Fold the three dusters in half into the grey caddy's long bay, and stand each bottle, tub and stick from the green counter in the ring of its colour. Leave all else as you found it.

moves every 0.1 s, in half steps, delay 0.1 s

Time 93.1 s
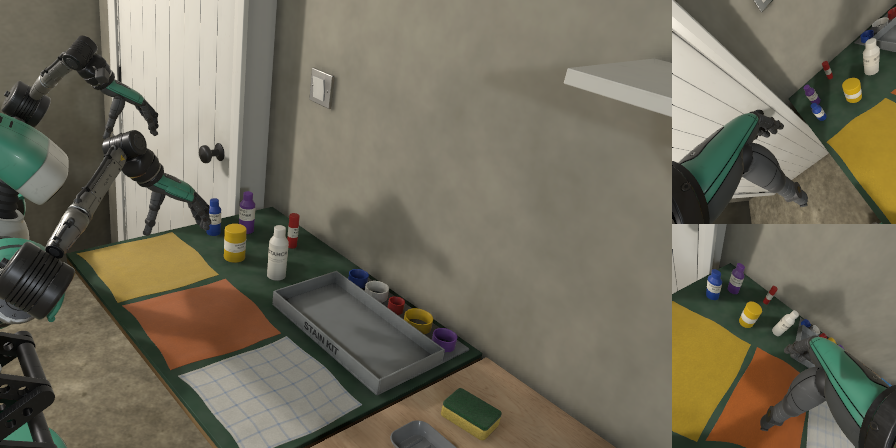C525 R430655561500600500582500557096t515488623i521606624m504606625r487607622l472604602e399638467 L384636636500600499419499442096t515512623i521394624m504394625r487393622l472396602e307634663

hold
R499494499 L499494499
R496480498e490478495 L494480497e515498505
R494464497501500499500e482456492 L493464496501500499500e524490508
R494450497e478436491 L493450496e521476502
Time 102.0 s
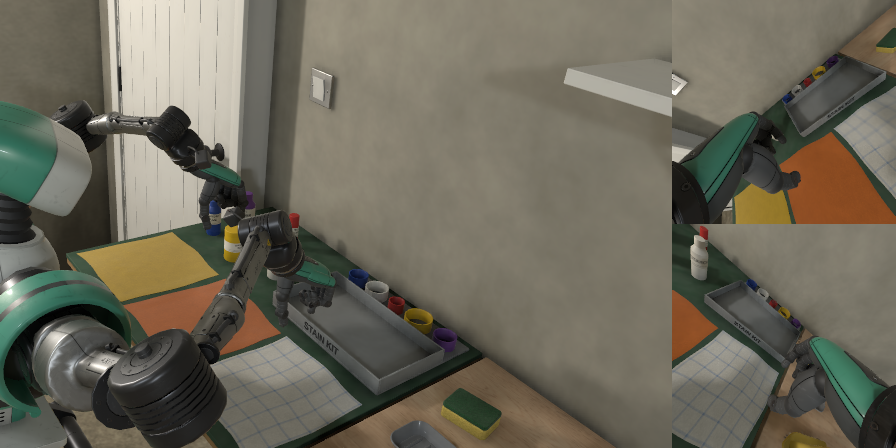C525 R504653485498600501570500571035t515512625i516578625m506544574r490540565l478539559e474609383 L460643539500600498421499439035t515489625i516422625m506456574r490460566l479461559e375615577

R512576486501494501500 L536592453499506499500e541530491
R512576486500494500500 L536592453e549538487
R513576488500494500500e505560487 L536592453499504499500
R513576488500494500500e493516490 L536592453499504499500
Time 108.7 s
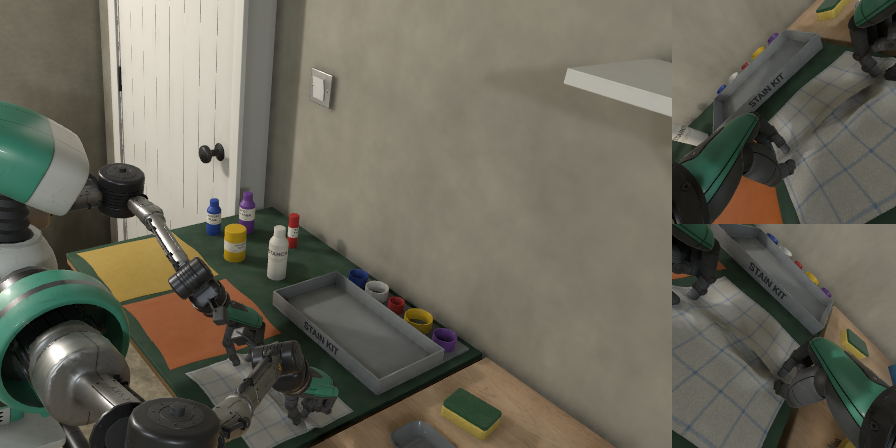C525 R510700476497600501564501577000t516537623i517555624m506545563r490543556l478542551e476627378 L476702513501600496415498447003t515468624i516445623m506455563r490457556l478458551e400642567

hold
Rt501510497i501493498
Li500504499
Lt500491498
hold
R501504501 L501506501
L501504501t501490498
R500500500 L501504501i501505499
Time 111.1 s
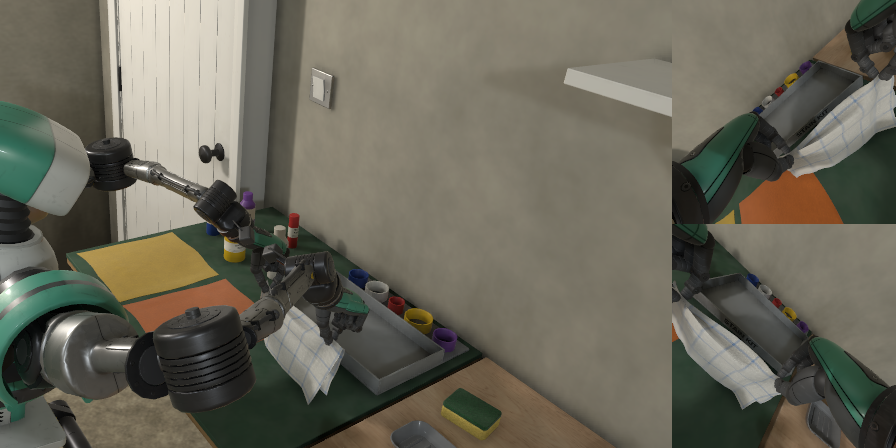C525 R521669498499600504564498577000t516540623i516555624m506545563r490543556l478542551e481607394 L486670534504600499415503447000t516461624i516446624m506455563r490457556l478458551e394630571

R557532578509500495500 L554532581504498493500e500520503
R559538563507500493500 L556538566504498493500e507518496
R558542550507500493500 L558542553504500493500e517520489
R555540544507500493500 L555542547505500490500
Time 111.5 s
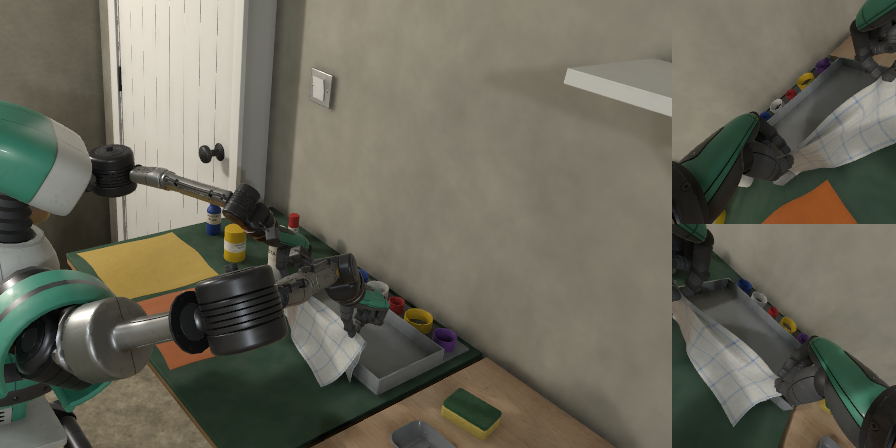C525 R532676514502600508563492577000t516540623i516555624m506545563r490543556l478542551e488603413 L497677550508600501416508446000t515461624i516446624m506455563r490457556l478458551e394634572

R551538540506502495500 L551542543
R550534538506502495500 L548538540503500494500
R547532536506500495500e517530544 L544534535503500494500
R546530534506500495500e516534540 L543532534503500494500
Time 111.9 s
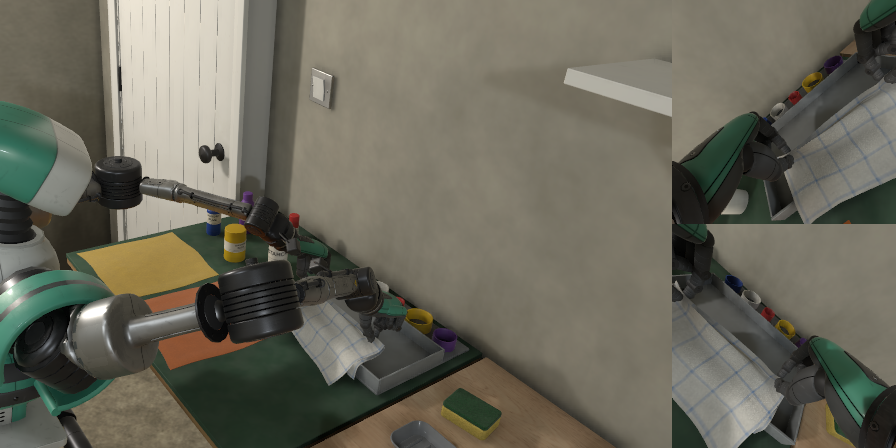C525 R542684523505599512563488576000t516540623i516555624m506545563r490543556l478542551e492608425 L508685560512599503416512447000t516461624i516446624m506455563r490457556l478458551e398639569

R543526531 L540528531503500494500
R540524531504500496500 L537528531503500494500
R537522531504500496500 L536526530
R534522528 L534524528503500497500
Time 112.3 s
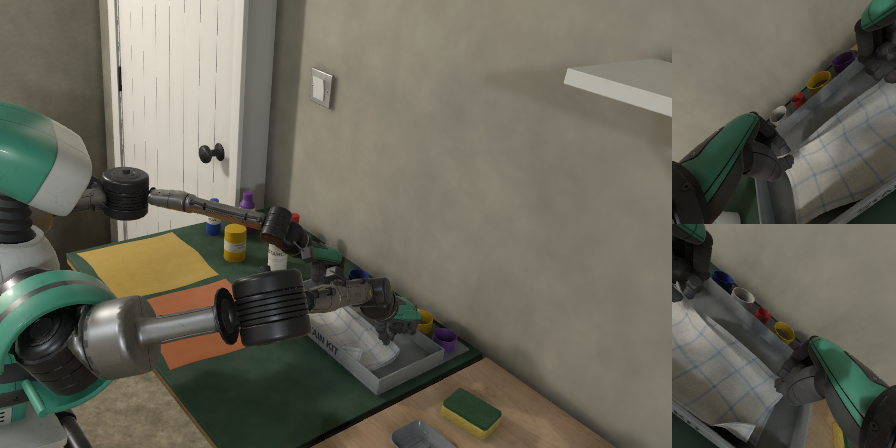C525 R551690530507599514563485576000t516540623i516555624m506545563r490543556l478542551e495615433 L516691567515599505416516447000t516461624i516446624m506455563r490457556l478458551e403643564

R533522527 L533522527
R532522525500500497500 L530524526
R528518524 L526520522500500497500
R522514518 L521516516
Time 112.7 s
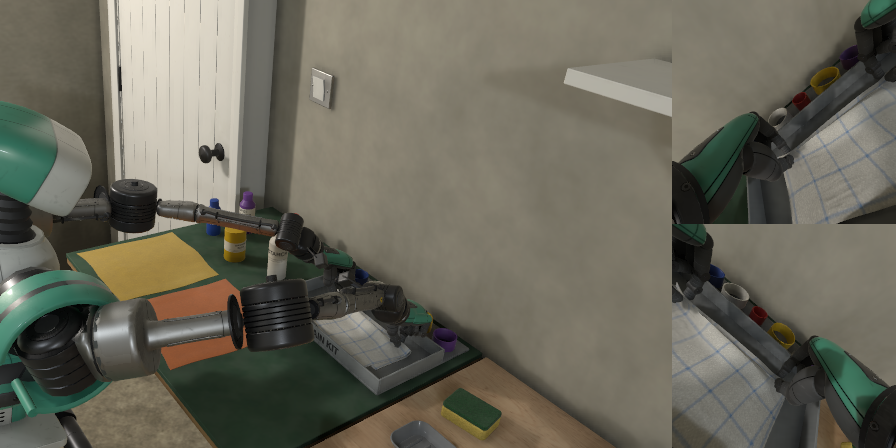C525 R557695536508599515563484576000t516540623i516555624m506545563r490543556l478542551e496623441 L523696573516599506417516447000t515461624i516446624m506455563r490457556l478458551e409646558

R512508510 L512510510
R504504502501502499500
hold
R499498499501500499500
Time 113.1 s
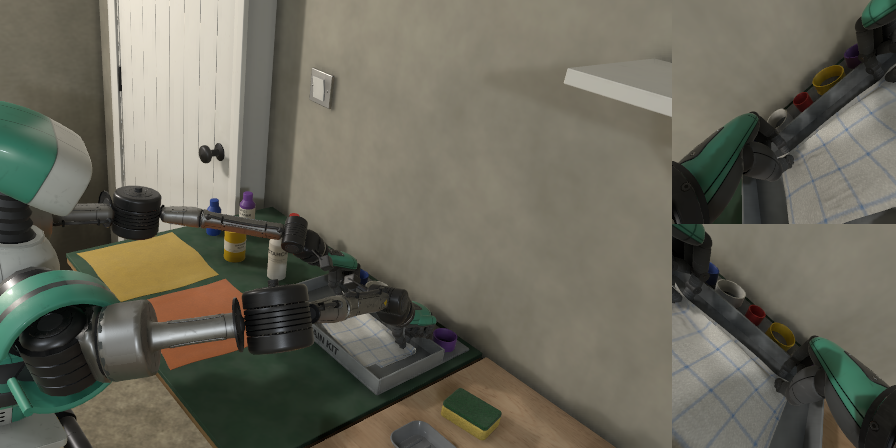C525 R560697538508598515563483576000t516540623i516555624m506545563r490543556l478542551e496627444 L526698574517598506417517447000t516461624i516446624m506455563r490457556l478458551e412647553

hold
hold
R500494500t500501499i500498499m500500502r500499501l500499501 L499494499t500498499i500502499m500500502r500500501l500501501
R497484497t499486501i499513501m500497504r500498504l501499504 L499484499t500513501i499487501m500500504r500500504l501502505
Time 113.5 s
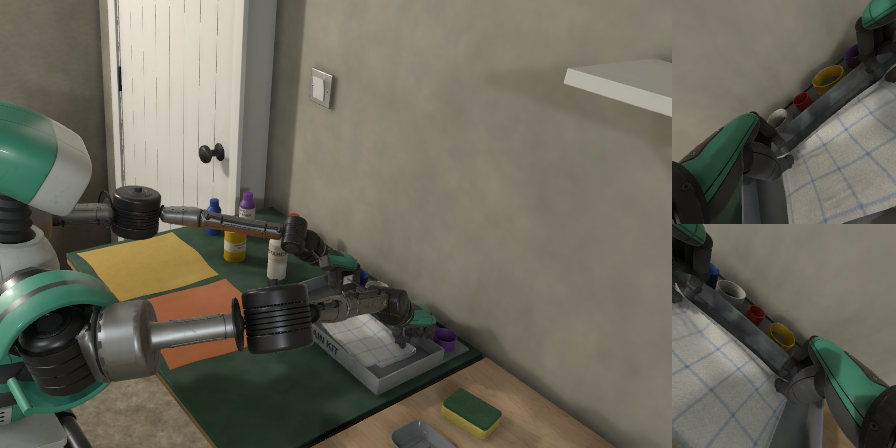C525 R559697538509598516563482576000t516540623i516555624m506545563r490543556l478542551e496627444 L525698574517598506417518447000t516461624i516446624m506455563r490457556l478458551e412647553

R493460496499500501500t500474501i499525501m500499507r500498508l501498507 L496464496499500501500t500526501i499474501m500501509r500501506
R488438493497500503500t500473501i499526501m500500509r500499505l500499504 L492444494t500527501i499473501m500501506r500502508l501502507e494466514
R461436490497500503500m500501507 L466436490498500504500m500500503
R430448486496500504500m500500505r500500502l500500502 L435442487498500504500m500500504r500502503
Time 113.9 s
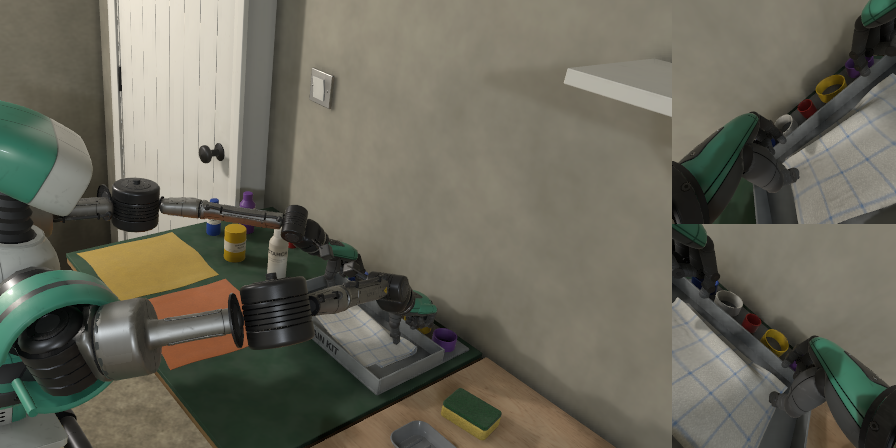C525 R558688536508599515563484576031t515515624i515579625m506543571r490541562l478540556e496623442 L524690574516599506417517447032t515485625i515421625m506457571r490459563l479461557e411644555

R403468481494500505500i500502500m500500502e483436458 L409460484497500506500r500500502
R392480481494500505500e486454450 L394476484496500504500r500500501
R386490481494498505500r500500502l500500501e492474450 L390488482496500507500
R387490482496498504500e493482454 L390490482496500507500
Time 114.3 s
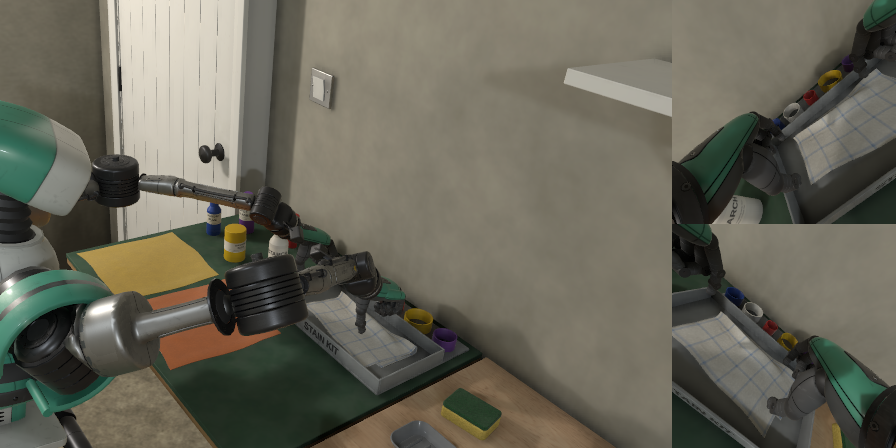C525 R538681533505599512564488576037t515511624i515583625m506543574r490541564l478540558e493611433 L505683570513599504416513447038t515490624i515417625m506457574r490459566l479461559e397638570

R387492482496500504500e490480466 L390494482496500507500
R386494483494500505500r500499501l501499501e489480477 L387496485496502507500
R384502485493500504500e496494481 L386500486496502507500
R386504486494500505500e499500490 L386504489496502507500
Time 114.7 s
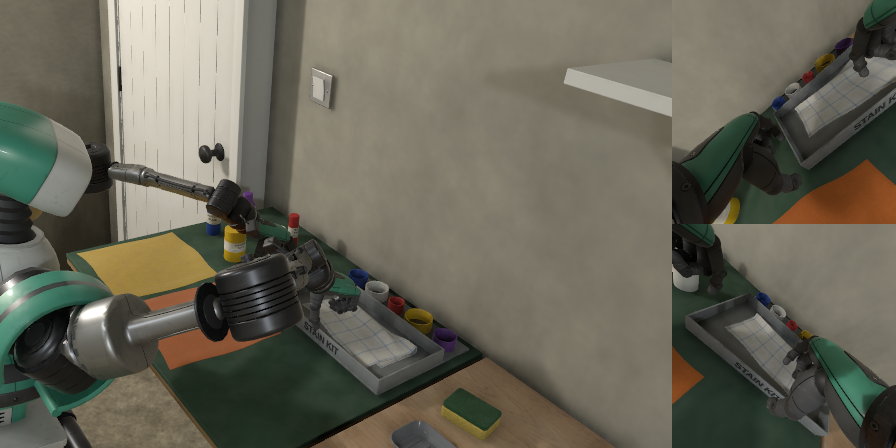C525 R515680529502600508564492577038t515511624i515583625m506543574r490540566l479539559e491606426 L482681566509600501416509447038t515490625i515417625m506457574r490459566l479461559e378637580

R387512488494502505500e499496501 L387512491497502508500
R387516491494502505500 L388516495497502508500
R388520495496502504500e502502526 L388522498496502507500
R391524495496502504500e505508534 L390528499496502507500
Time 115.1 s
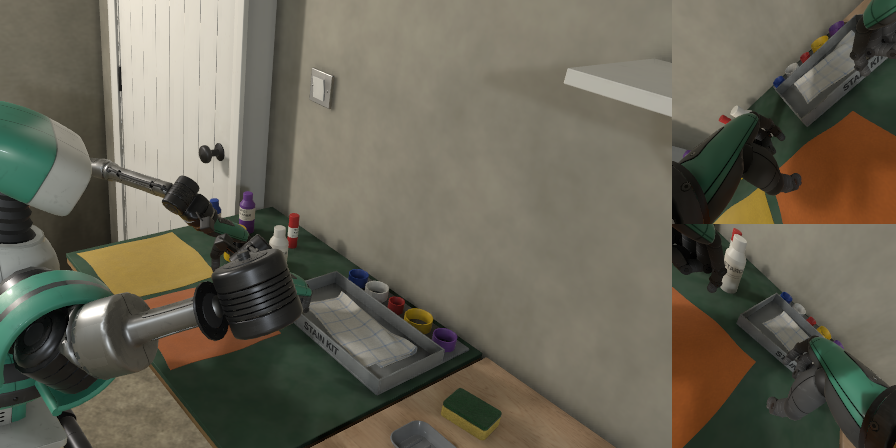C525 R491683527500600505565496576038t515511624i515583625m506543574r490540566l479539560e491605426 L459684564505600499415504448038t515490625i515417625m506457574r490459566l479461559e359637585

R398528497494502505500e503506544 L397530501497504506500
R408526498496502504500e506514547 L409528503497504506500
R429522498e507518537 L429524503
R455512498499500501500e503514527 L455516501
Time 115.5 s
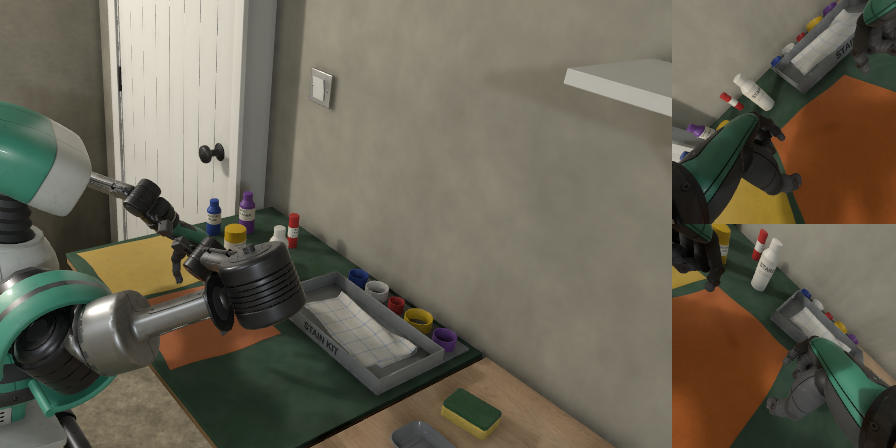C525 R470689526497600502566500575038t515511624i515583625m506543574r490540566l479539560e491607434 L438689564502600497414500449038t515490625i515417625m506457574r490459566l479461559e338639584

R477506499e500502514 L477508499500500503500
R493504498499500501500
hold
hold
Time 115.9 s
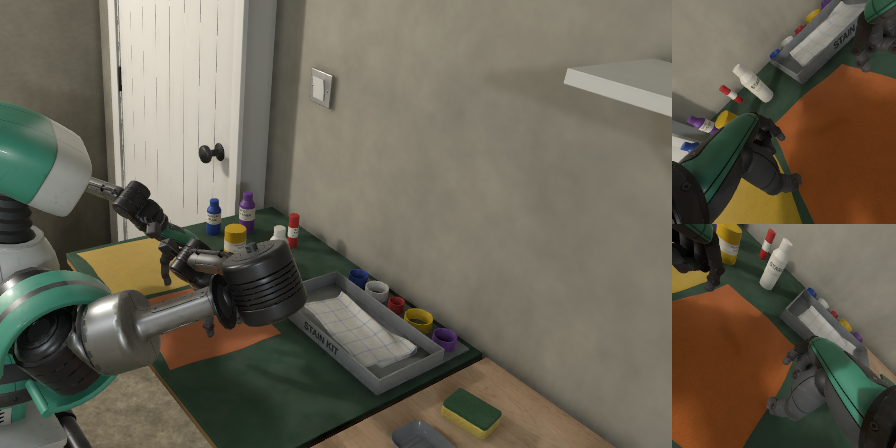C525 R466690526497600501566501575038t515511624i515583625m506543574r490540566l479539560e492608438 L434691564501600497414499449038t515490625i515417625m506457574r490459566l479461559e331640582

hold
R499508501 L497510500
R497522506 L497522500
R496532507 L496532498
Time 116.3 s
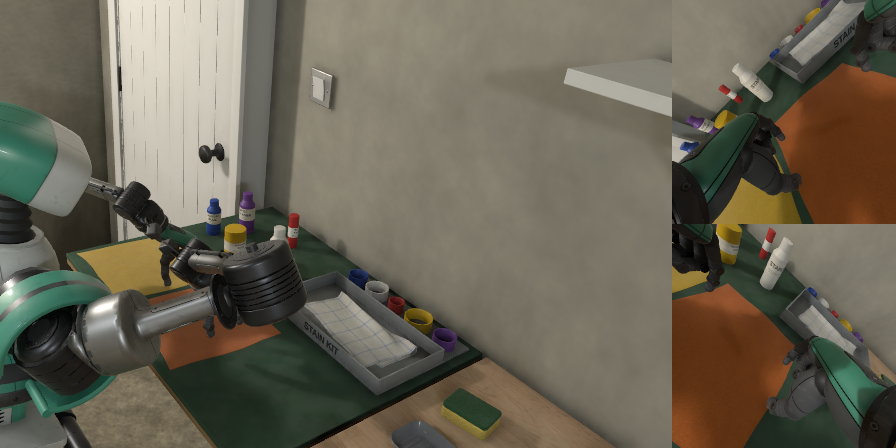C525 R466691526497600501566501575038t515511624i515583625m506543574r490540566l479539560e492609438 L434692564501600497414499449038t515490625i515417625m506457574r490459566l479461559e331640582

R496534507 L496534498
R497530506 L497532497
R497524503 L499528499
R499518499 L500520500
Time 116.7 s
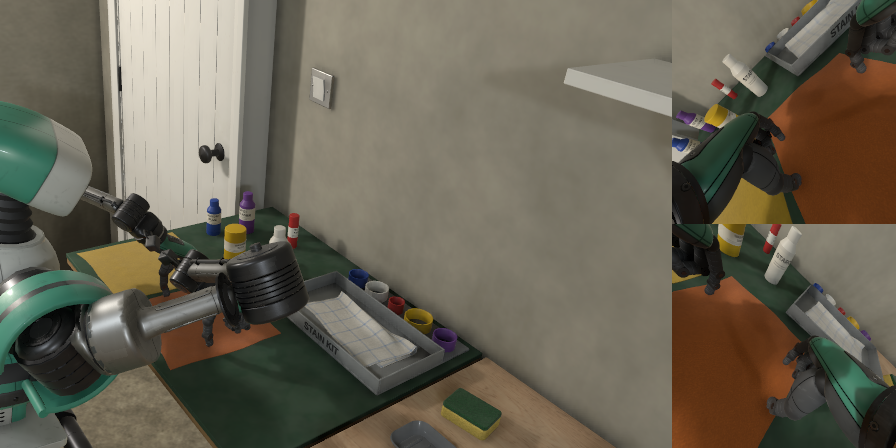C525 R465698527497600501566501575037t515511624i515583625m506543574r490540566l479539560e492611443 L433699564501600497414499449038t515490625i515417625m506457574r490459566l479461559e331642582

R501512499 L500512500
R500508500 L501508499
R499508499 L501506499
R499508499 L500508500t500499500
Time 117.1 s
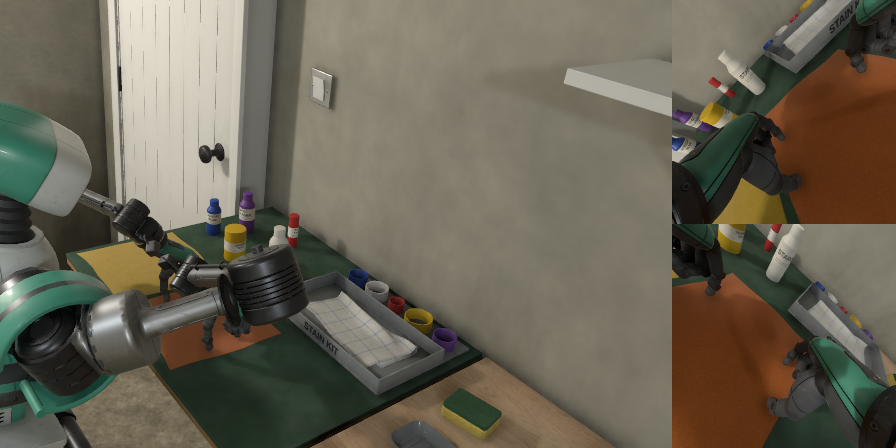C525 R465700527497600502566500575037t515511624i515582625m506543574r490540566l479539560e493613444 L433701564501600497414499449039t515490624i515417625m506457574r490459566l479461559e331643582

hold
L500506500
hold
Rt499500501 Lt501498500
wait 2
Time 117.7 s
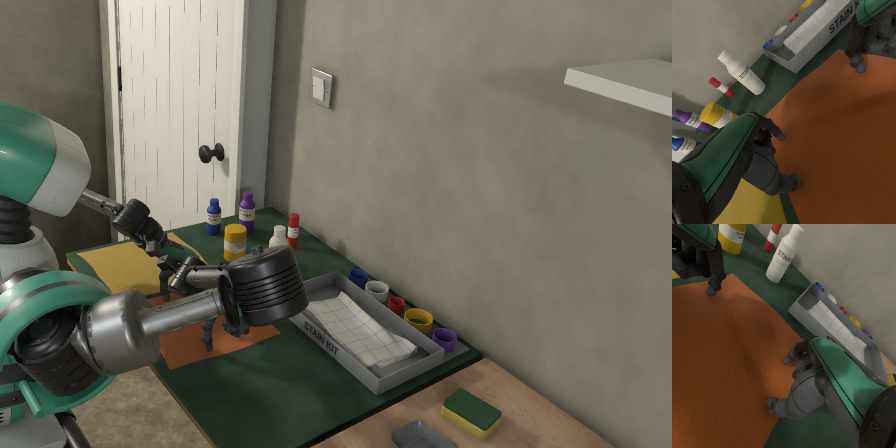C525 R465700527498600502566500575037t515511624i515583625m506543574r490540566l479539560e493613444 L433701564501600497414499449038t514490624i515417625m506457574r490459566l479461559e331643582

hold
Rt500503500i501495501e512524492 Lt501495500i500505500
R500508500 L500508500499500501500
hold
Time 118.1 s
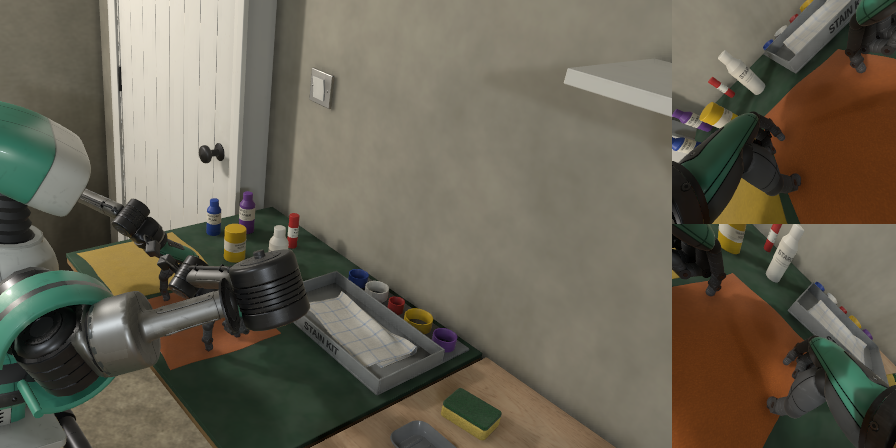C525 R465700527497600502567500575037t515511625i515582625m506543574r490540566l479539560e493614443 L433701564501600497414499449038t515490624i515417625m506457574r490459566l479461559e331643582

R500510500497500503500t500503500i500496500 Li500506500
Rt500504500i500495500
hold
Rt500504500 Li501501500
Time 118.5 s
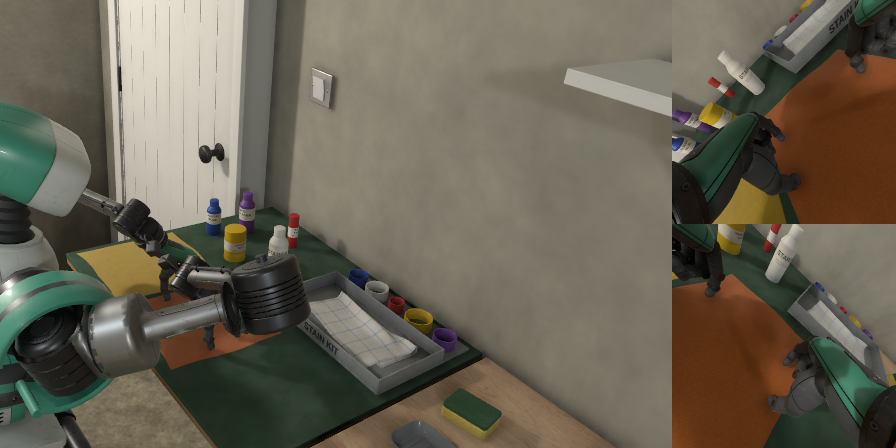C525 R465700528497600502567500575033t515515625i514581626m506543574r490540566l479539560e494616443 L433701564501600496414499449037t515489624i514418625m506457574r490459566l479461559e332643582

Rt500504500i501495500
hold
Rt500505500i501500500 Lt500495500i500501500
Lt500496500i500505500
Lt501492500i501509500m500500498r500500498l500500499
Rt500506499i501500500 Lt501487499i501514499m500500497r500500497l501500497
Lm500500497
Rt500506499 Lt501487499i501513499m500500497r500500497
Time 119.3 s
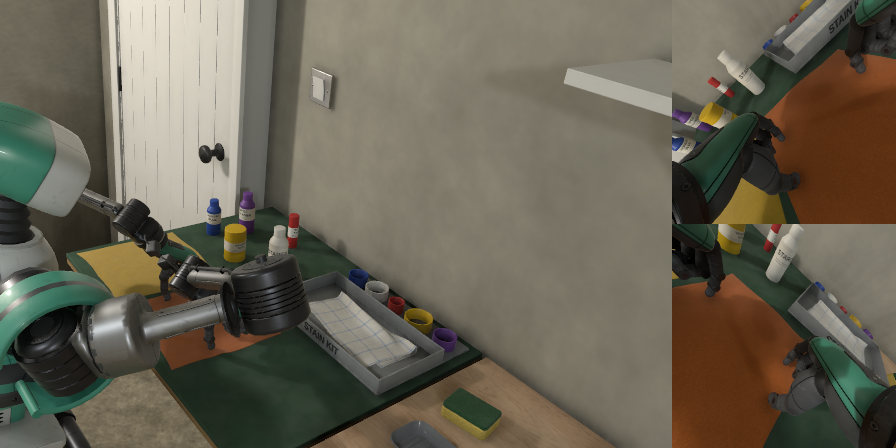C525 R465700527497600502567501575031t515517625i515583625m506543574r490540566l479539560e494616443 L433701564501600496414499449034t515487624i515420625m506456573r490459564l478461558e332643582

Lt501486498i501510499m500500497r500500497l501499498
Lt502486498i501508499m500500497l501499498
Rt499503500 Lt502486498i501507499m500500497r500500497l500500498
Lt501490499i501508499m500500497l500500498
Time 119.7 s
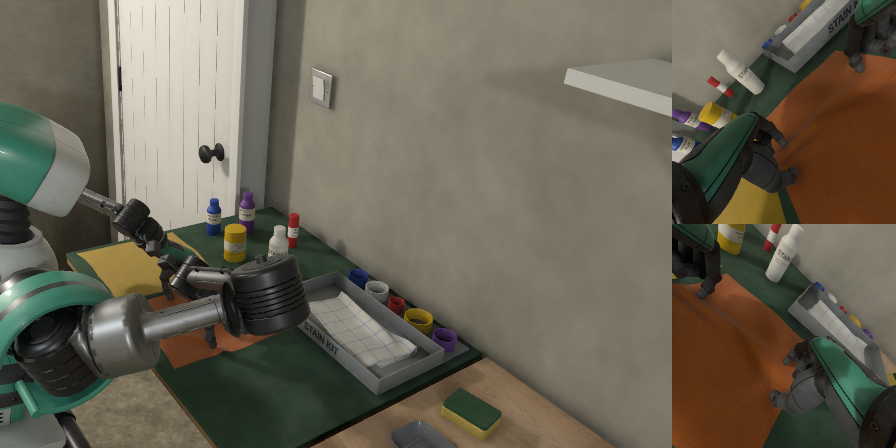C525 R465700527497600502567500575027t515521624i515582625m506543574r490540566l479539560e494616443 L433701564501600496414499449018t515477623i516431624m506456569r490460561l479460555e332643582

Li500508499m500500497r500499497l500500498
Rt499504500 L497506500t500495500m500500497l500499498
Lt500496499i501509498m500500497r500499498
Rt499505500 Lt500496499i501509498m500499498r500499498l500499499
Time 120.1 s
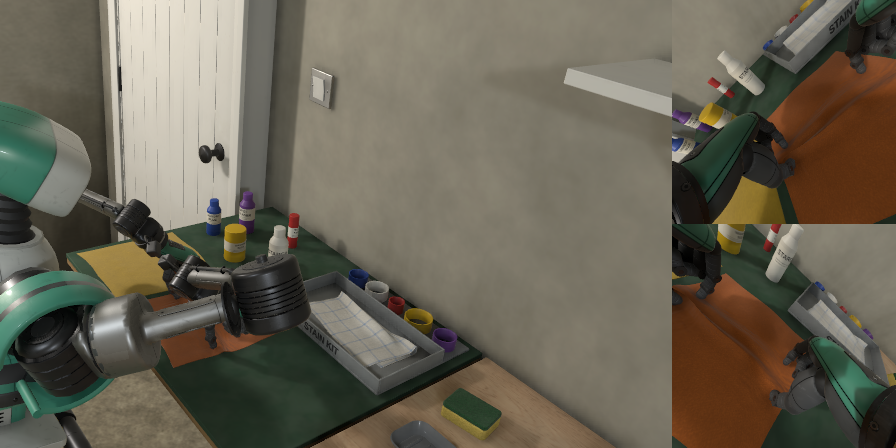C525 R465700527497600502567501574027t515521625i515582625m506543574r490540566l479539560e494616443 L434701564501600497414499449007t516468622i516434624m506456565r490459558l479460552e332643582

Lt500496499i501509498l500499499
Rt500506499 Lm500499499r500499499
Rt500503499i501498500 Lt500497500r500499499
Rt500507498i501493500m500500499r500500499l500500499 Lt500497500i500505499
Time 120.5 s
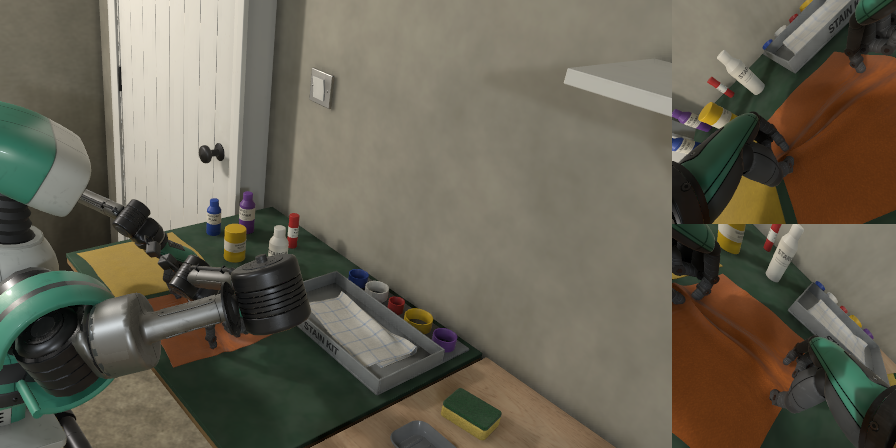C525 R465700527497600502567501574026t515522625i515583625m506543574r490540566l479539560e494616443 L433702564501600496414499449001t516464622i516440623m506455563r490458556l478459551e332643582

Rt500511497i501489499m500500497r500500497l500500497 Lt500497500i500506499
Rt500513497i501487499l501500497 Lt500496499
Rt501509498i501488499m500500497r500500497 Lt500496499i501507499
R496508496i501488499m500500497r500500497l501501497 Lt500495499
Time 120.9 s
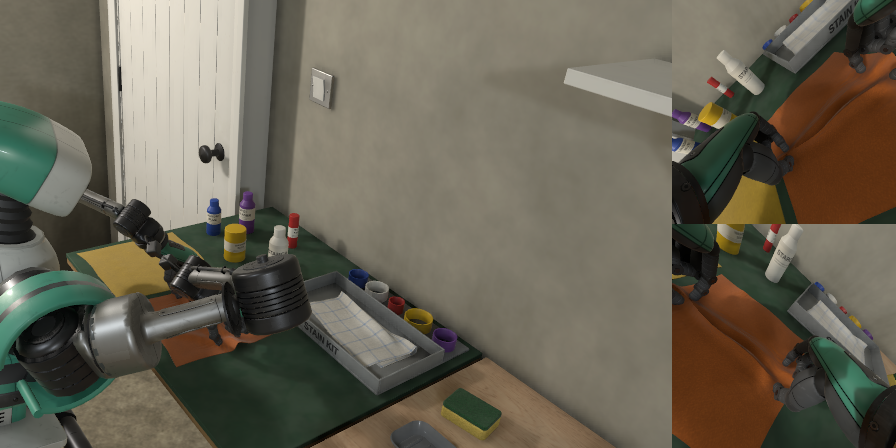C525 R466700528497600502567500575013t515534622i515579625m506543572r490540564l479539557e494616443 L434702564501600496414499449000t516463622i516441623m506455562r490457556l478459551e332643582

Rt500503500i501488499m500500497r500500497
Ri501488499m500500497r500500497 Lt500494499i501507498
Rt500503500i501489499m500500497r500500497l500500498 Li501508498
Rt500503500i501489499m500500497l500500498
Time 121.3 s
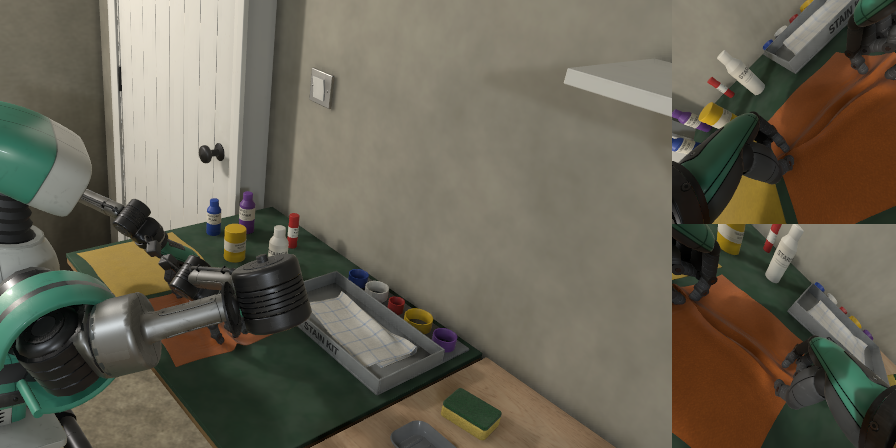C525 R466700528497600502567500575007t516538622i515575625m506544568r491540560l479540554e494616443 L434702564501600496414499449000t516462623i516442624m506455562r490457556l478459551e332643582

Rt500503499i501489498m500500497r500501497l500500498 Lt500494498i501509498
Rt500503499i501489498m500500497l500501498 Lt500493498i501509497
Ri501489498m500501498
Rt500502500m500501498r499501499 Li501509497
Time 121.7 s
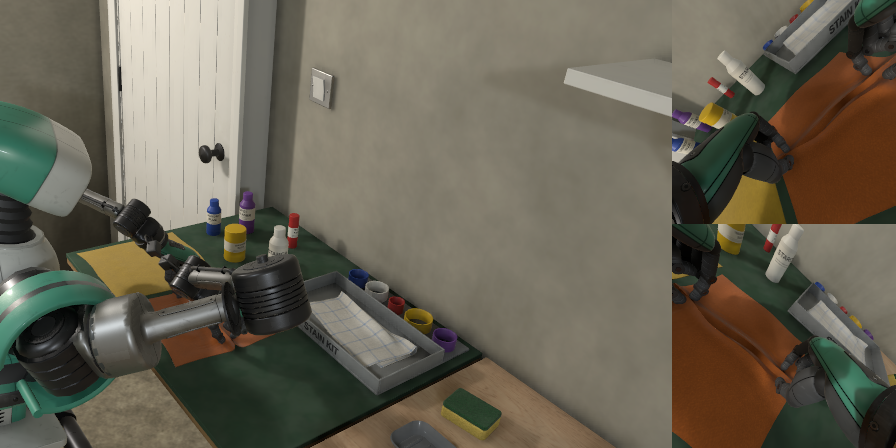C525 R465700528497600502567500575001t516541621i516570624m506544564r491541557l479540552e494616443 L434701564501600496414499449000t516462623i516443624m506455562r490457556l478459551e332643582

Rm500501499l500501499 Lt500493498
Rt500502500i500493499r499501499
Ri500493499r500502499
Rt500502500i500493499
Ri501493499
Rt500502500i501493499
Ri501492499
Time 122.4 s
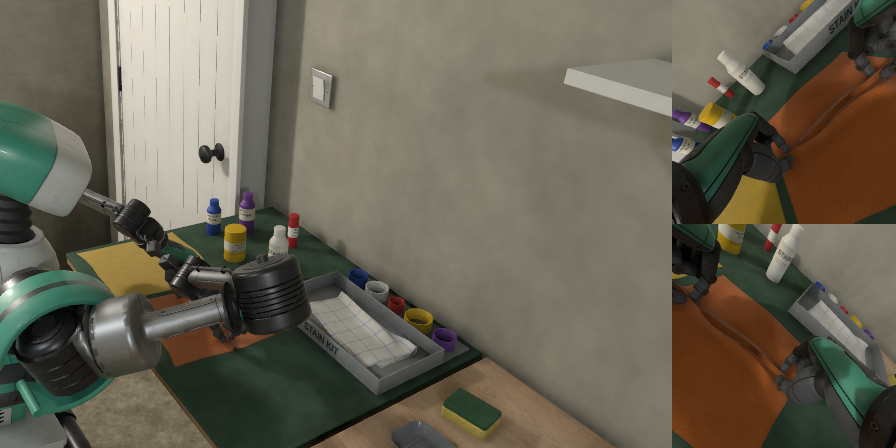C525 R465700528497600502567501575000t516545621i516566624m506545563r490543556l478542551e494616443 L434701564501600496414499449000t516462623i516443624m506455562r490457556l478459551e332643582

Rt500502500
L497506500
R499506496t500502500i501492498 L497504500
R500504497 L497502500
R500502497t500502500 L499500501
R500498500 L499496501
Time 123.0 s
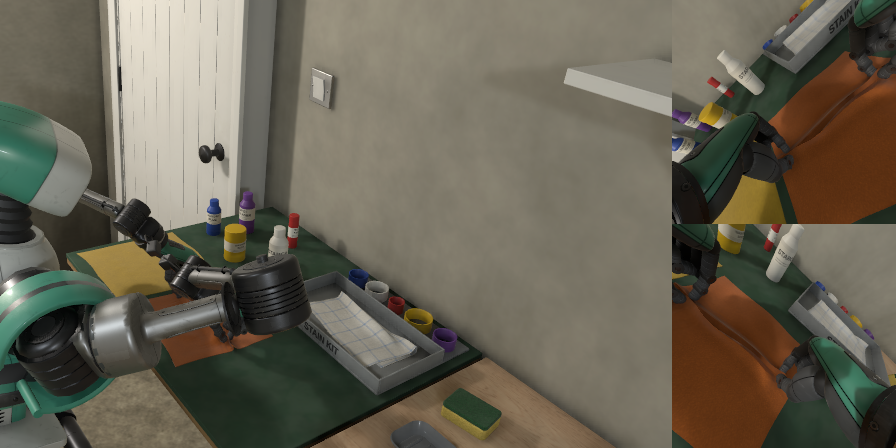C525 R465700528496600502567501575000t516547621i517562624m506545563r490543556l478542551e494616443 L433701564501600496414499449000t516461623i516443624m506455562r490457556l478459551e332643582

R500492500i500495499 L500490500
R500480500i500495499 L500474500
R501464499t500503499 L499454499
R500438500i500494499 L497426500
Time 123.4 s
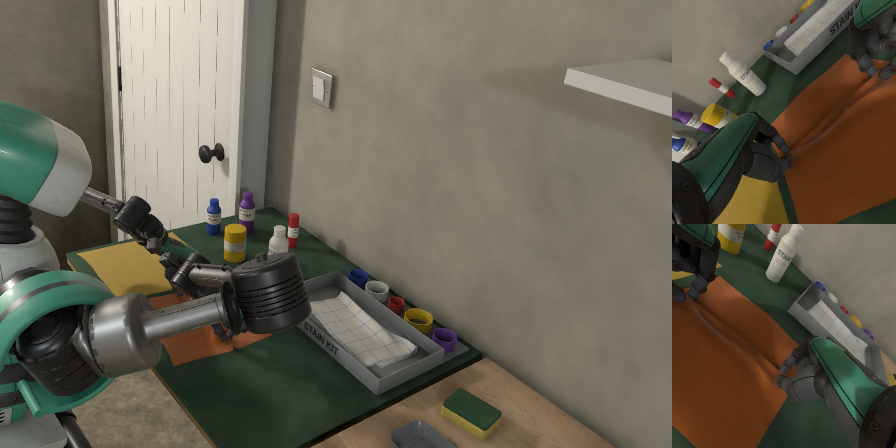C525 R465698528496600501567502575000t516546622i516561624m506545563r490543556l478542551e494615442 L433699564500600496414498449000t516461623i516445624m506455562r490457556l478459551e331643582

R499414499t500504499 L499404499
R499396499e487460466 L499392499
R504392496501500499500t500506498i501494498e489466459 L504394493
R527406483i501493498e493480443 L532416476500500500500
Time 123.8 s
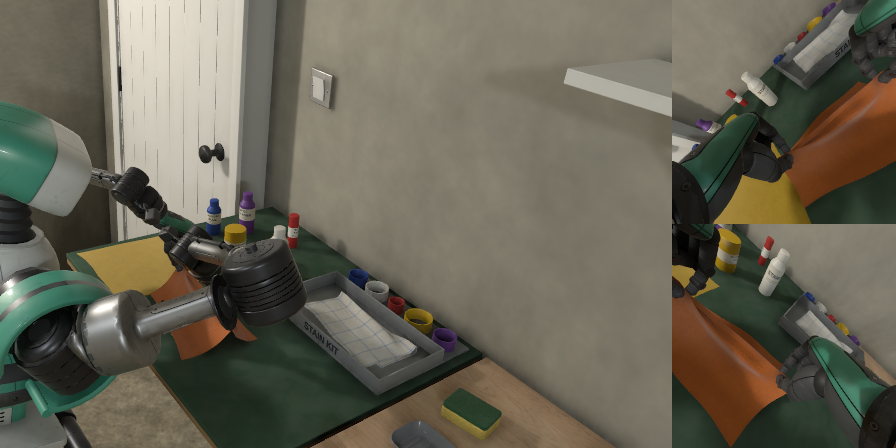C525 R465682528496600501567502575000t516546622i516561624m507545563r490543556l478542551e491608437 L433681564501600496414499449000t516461623i516445624m506455562r490457556l478459551e331638582

R552430468500498500500e498498428 L561444457
R577462453e504522411 L584474443500498500500e613474509
R592488444500498500500e507540405 L594492437e623478506
R597502440 L596502435e620482494
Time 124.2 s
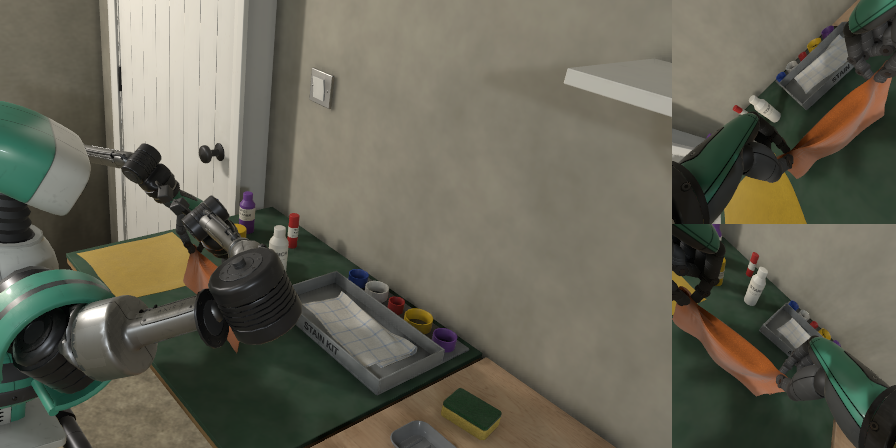C525 R474666522496600502566501575000t516546622i516561624m507545563r490543556l478542551e491607422 L444668557501600496414499449000t516461623i516445624m506455562r490457556l478459551e347632585

R597504440501498499500 L593504435500498497500
R597502442 L593502438
R599502445500498497500 L595504444500498497500
R603506458500498497500 L602506460502498496500
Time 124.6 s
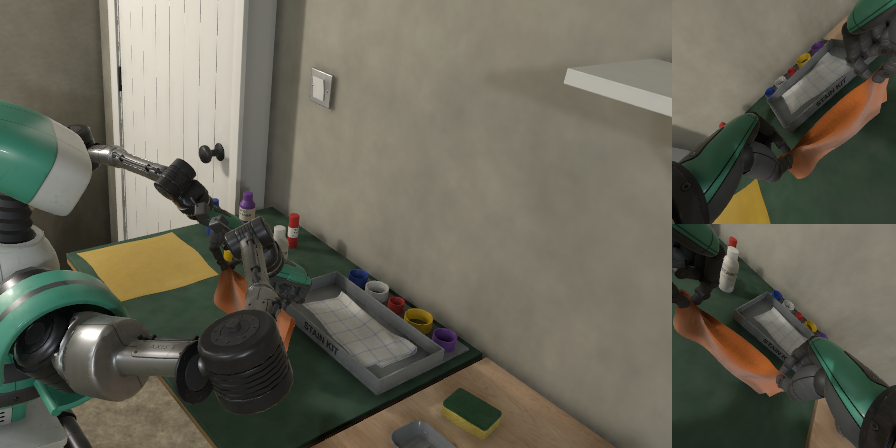C525 R495667509497600503565500576000t516546622i516561624m507545563r490543556l478542551e490617403 L464668544501600497415499448000t516461623i516445624m506455562r490457556l478459551e372629582

R606510475503498497500 L604510482503498494500e579496462
R599516509506500495500 L594518519504500493500
R588524541507500493500e518500540 L582526549505500490500
R574530559506500492500e524496557 L570536563505500490500
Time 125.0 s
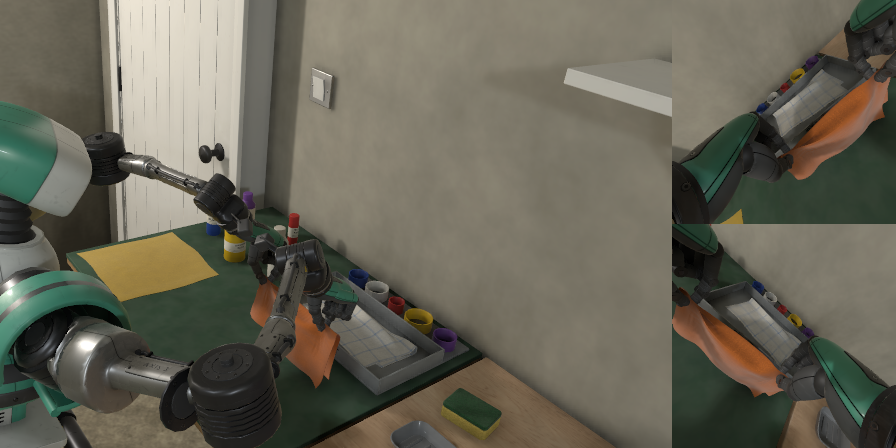C525 R517669504498600505564498577000t516546622i516561624m507545563r490543556l478542551e490622398 L485670539503600499415502447000t516461623i516445624m506455562r490457556l478459551e390629574

R564538560507500493500e521490563 L563540562505500490500
R558542556507500493500e515484560 L556544554505500490500
R554542548506500495500e512482563 L552540550505500490500
R548538545506500495500e511488561 L547536547504500493500
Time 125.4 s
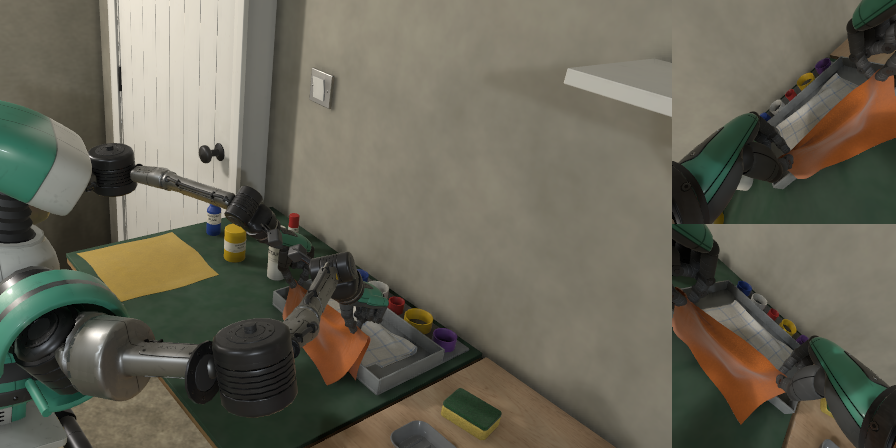C525 R532677516502600509564492577000t516546622i516561624m507545563r490543556l478542551e494620410 L499678551509600501416508447000t516461623i516445624m506455562r490457556l478459551e395634571

R545536545506500495500 L544534544503500494500
R542532542506500495500 L542532542503500494500
R540530540 L541530541503500494500
R538526538506502497500 L538528538503500494500
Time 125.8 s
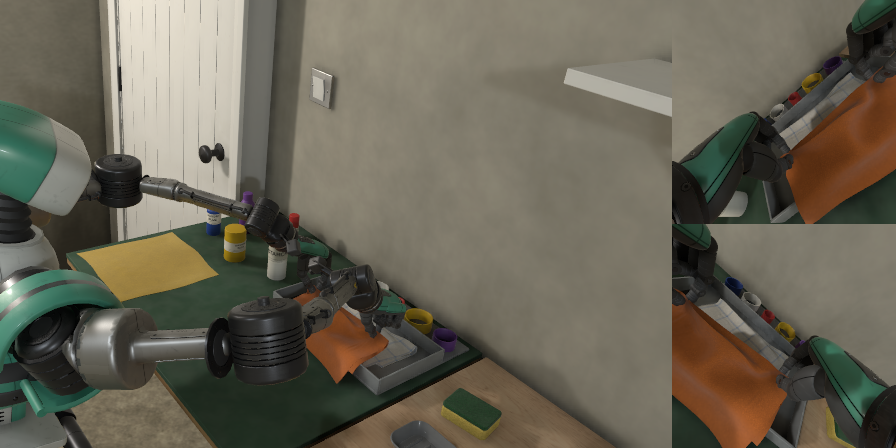C525 R542684525506599512563487576000t516546622i516561624m507545563r490543556l478542551e496619422 L509685560513599504416513447000t516461623i516445624m506455562r490457556l478459551e399638568

R537524537506502497500 L537524537503500494500
R536524532504500496500 L534524534
R533522529 L533522529502500496500
R532522528 L529524528
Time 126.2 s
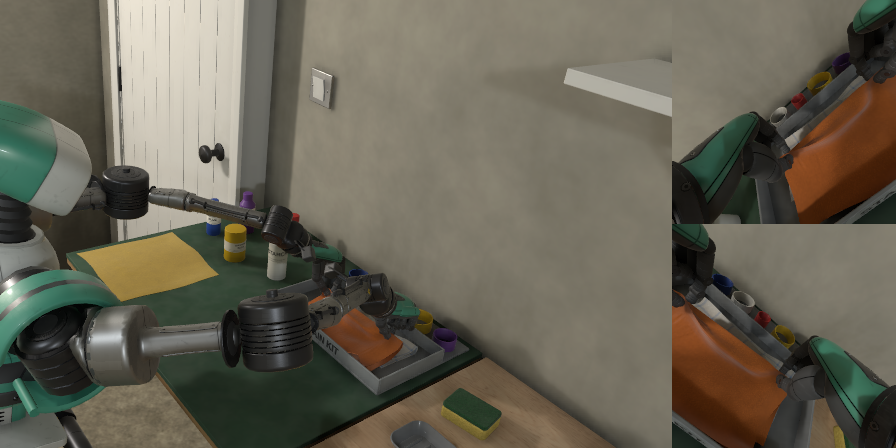C525 R550689532507599515563484576000t516546622i516561624m507545563r490543556l478542551e497623432 L517691567515599505416516448000t516461623i516445624m506455562r490457556l478459551e404642563

R529524525 L526522525
R523522522 L523520522
R519516515 L519516515
R511506509 L510508507
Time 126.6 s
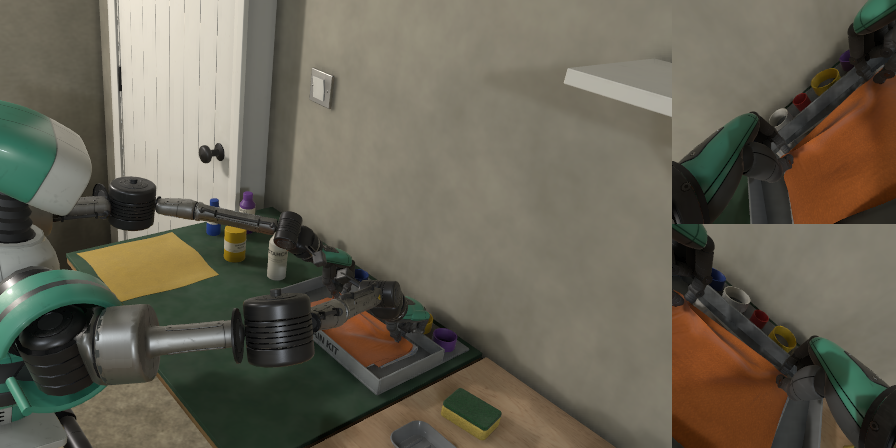C525 R556694537508599515563484576000t516546622i516561624m507545563r490543556l478542551e497628440 L523696573516599505416517448000t516461623i516445624m506455562r490457556l478459551e409645558

hold
R500498500501500499500
hold
hold
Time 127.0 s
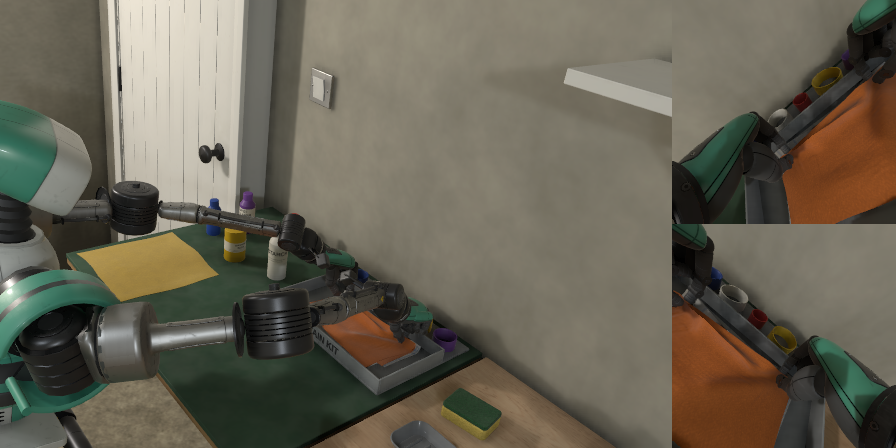C525 R558695539508598516563483576000t516546622i516561624m507545563r490543556l478542551e497628443 L524697573517598506416517448000t516461623i516445624m506455562r490457556l478459551e410646556

R497496497 L500496500
R496490496t500496501i500500499m500500502r500499502l500499501 L499488501t500502500i500499500m500500502r500501502l500500501
R495472494t499478503i499513501m500499504r500498506l501499503 L496472498t500517502i499484502m500501504r500502506l501501503
R493456493499500501500t499468502i499521501m500499509l501498507 L492456494500500503500t499527502i498474502m500501510r500503507l501502507e494472511
